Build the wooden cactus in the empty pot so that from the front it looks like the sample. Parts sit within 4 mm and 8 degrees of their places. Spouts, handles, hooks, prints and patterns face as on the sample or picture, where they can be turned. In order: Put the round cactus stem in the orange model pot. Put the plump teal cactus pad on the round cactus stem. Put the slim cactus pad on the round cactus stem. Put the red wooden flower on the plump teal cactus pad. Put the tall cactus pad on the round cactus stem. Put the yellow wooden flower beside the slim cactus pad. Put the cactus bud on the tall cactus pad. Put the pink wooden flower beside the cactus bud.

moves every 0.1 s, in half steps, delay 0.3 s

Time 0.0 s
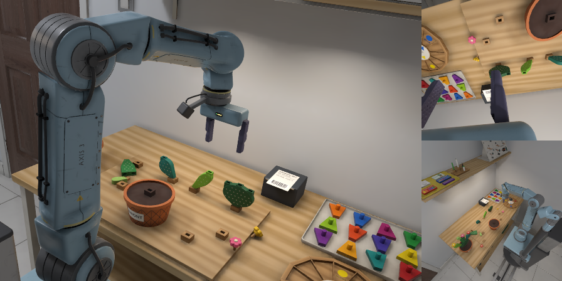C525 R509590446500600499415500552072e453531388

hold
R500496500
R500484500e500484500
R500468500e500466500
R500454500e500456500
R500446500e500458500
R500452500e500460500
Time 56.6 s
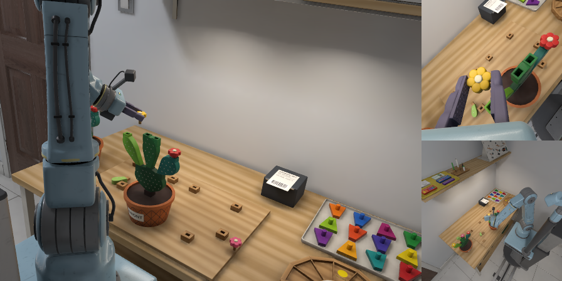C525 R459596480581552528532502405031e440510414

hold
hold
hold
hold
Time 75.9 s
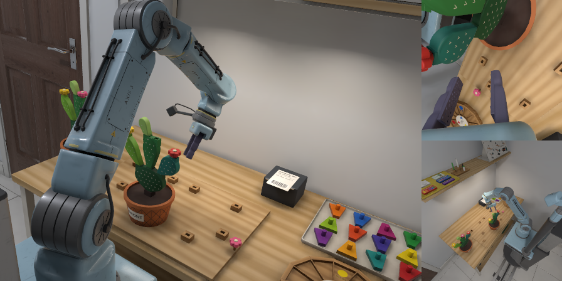C525 R498622476465588468491531595043e470528445

R574564441512534475500e528512503
R574564439510534476500e538516502
R570560437509534475500
R564558440506532475500
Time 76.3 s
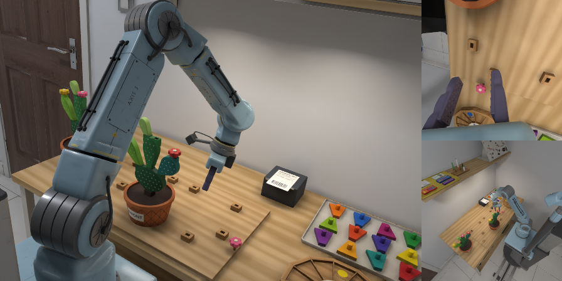C525 R515637464475596488523518596043e477529445

R554550447504526479500
R544540457503520483500
R529526472500514489500
R516516485500508494500
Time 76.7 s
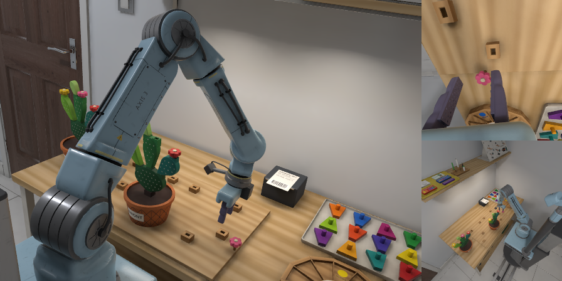C525 R530650451491600498548506587043e487534444

R507508493500504497500
hold
hold
hold
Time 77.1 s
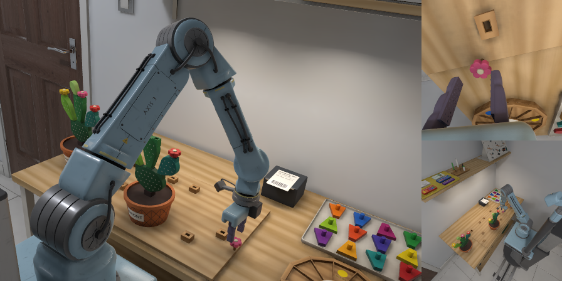C525 R535655445498600499557502582043e491536444

hold
R500516503501500499500
R500530503
R500532500
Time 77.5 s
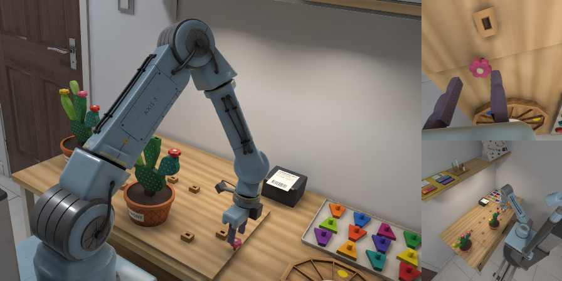C525 R535655445499600499557502582043e491536444

R500524500
R499514499
R499504496
hold
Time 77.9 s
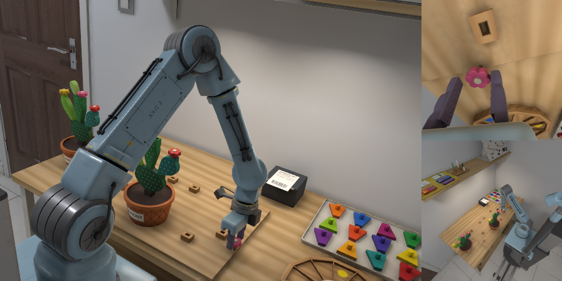C525 R535661445499600500557501582043e495539445

hold
R500500500500500500480
R500500500
hold
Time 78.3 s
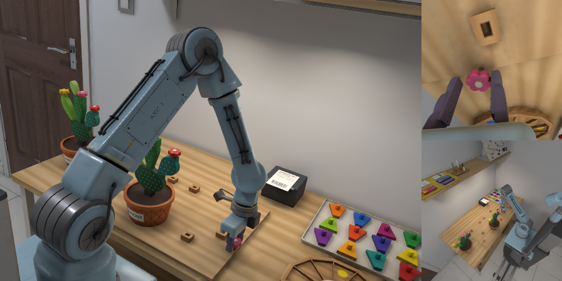C525 R535662445499600500557501582043e496539445

hold
hold
hold
hold
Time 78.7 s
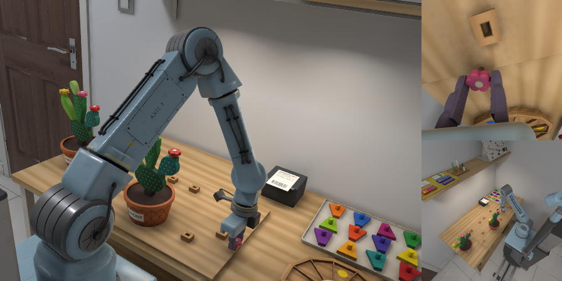C525 R535662445499600500557501582031e496539445

hold
R499488501
R497474503
R484456507500496500500
R472440514500492500500
R459418521500492500500
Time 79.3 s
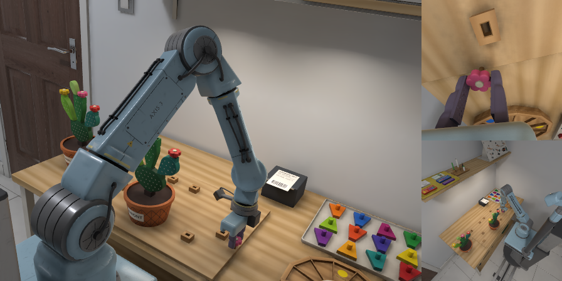C525 R535659445499600499557501582031e493537444

R452402525500490500500
R449396528500488500500
R447396526500488500500
R445396529500488500500
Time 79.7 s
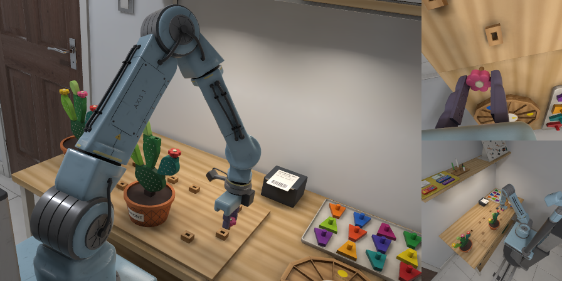C525 R527642449500600500551500586031e477526440

R440398530500488503500
R436402532499486501500
R433406532500486500500
R423412536500486500500
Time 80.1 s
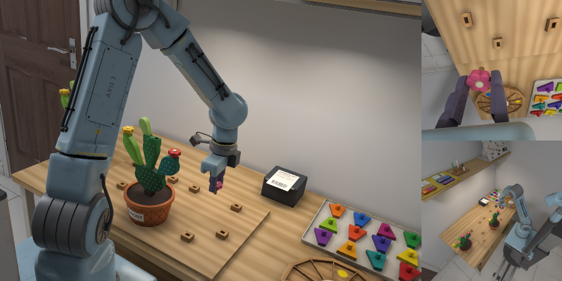C525 R514619455499600500543501590031e460515426

R416420540499486501500
R408436543500484500500
R403452541501484501500
R411476534501488501500
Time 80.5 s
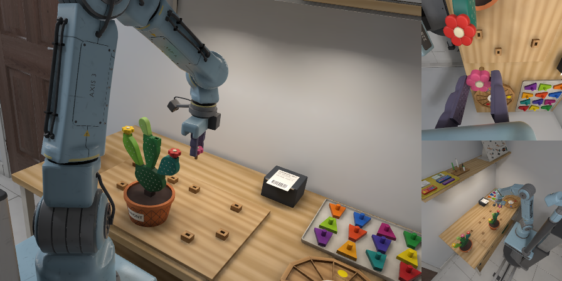C525 R498600463500600499533501594031e452509409

R426494530500492500500
R449504522499494501500
R470506512499496501500
R487504504
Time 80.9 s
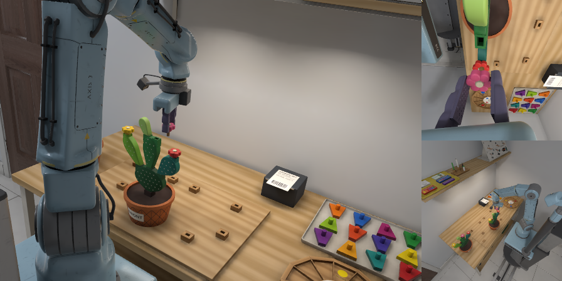C525 R479593470500600499524501597031e450508402

R496502501
hold
hold
R500500500
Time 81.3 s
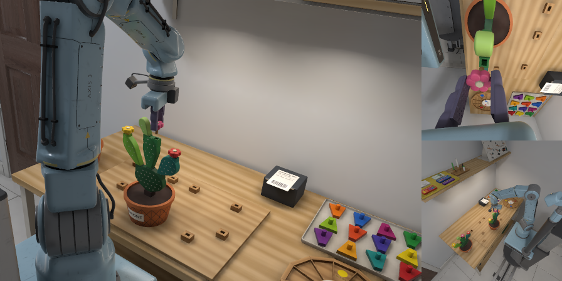C525 R475594472499600499523502597031e449508403

R500504500
R500508503
R500510503
R500512503
R500512500
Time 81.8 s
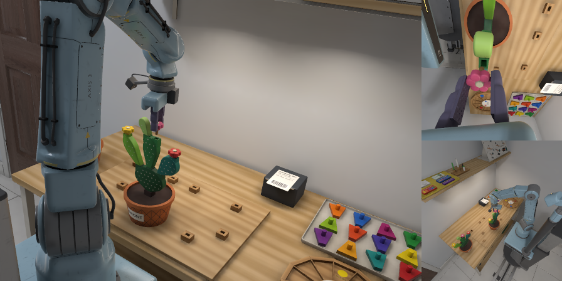C525 R475595472499600499523501597031e449508404

R500512500
R500512500
R500512500
R500510500
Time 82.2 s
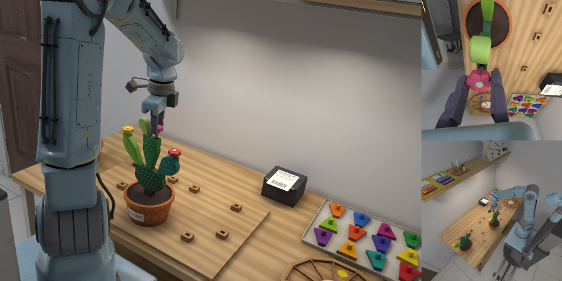C525 R475598473499600499523502597031e448508406

R500512500
R500514500
R500514500
R500512500
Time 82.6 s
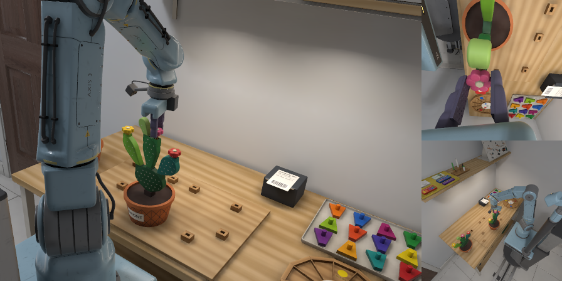C525 R475600472499600498523502597031e448508407

hold
hold
R499502501500498500500
R499500501
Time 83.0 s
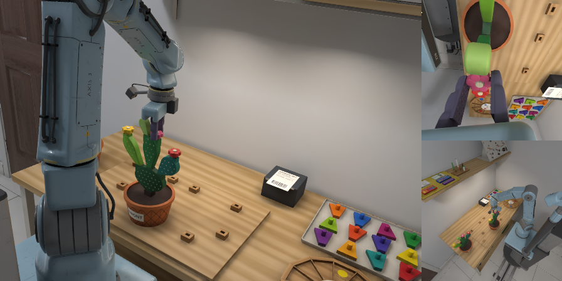C525 R475601472499600499523502597031e448509408

hold
R499500501501498501510
R499500501501498501509
hold
hold
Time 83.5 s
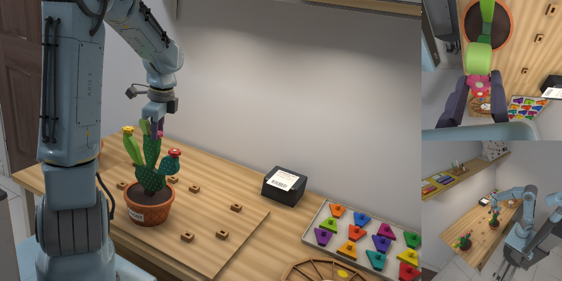C525 R475601473499600499521502598032e448509408

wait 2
R501488501
R501474504
R503462509
R506454511500500500532
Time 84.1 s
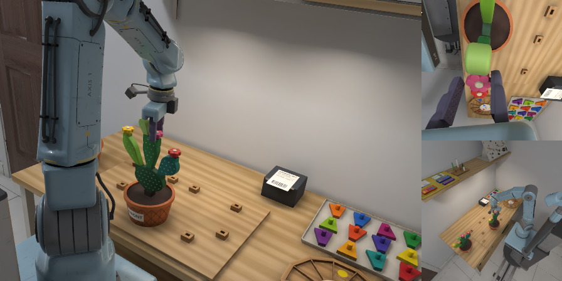C525 R475601473499600499521501598040e448509408

R510448516
R511446517
R508458514
R506476509
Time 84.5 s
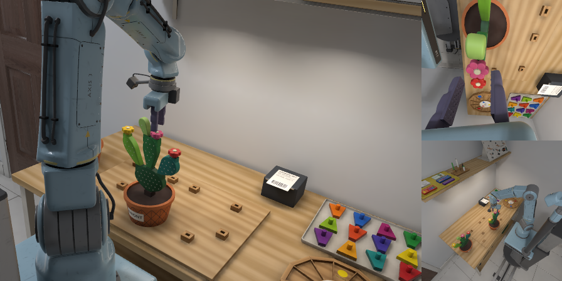C525 R476592475499600499521501598045e449508405

R503490506
hold
R500500500
hold
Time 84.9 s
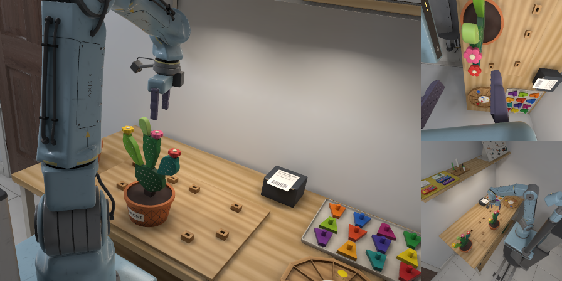C525 R478584478499600499521501598072e449508406

hold
hold
hold
hold
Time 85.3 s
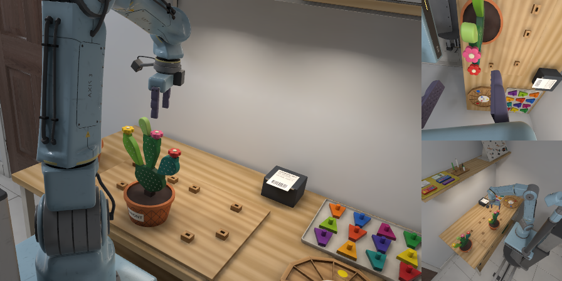C525 R478584478499600499521501598072e449508406

hold
hold
hold
hold
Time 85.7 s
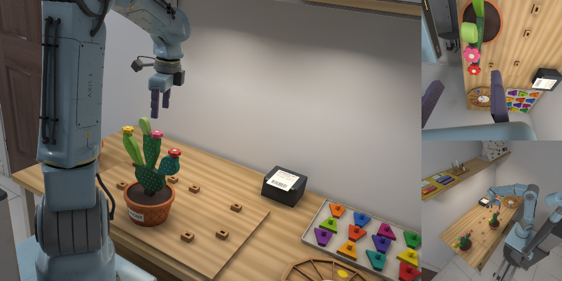C525 R478584478499600499521501598072e449508406

done
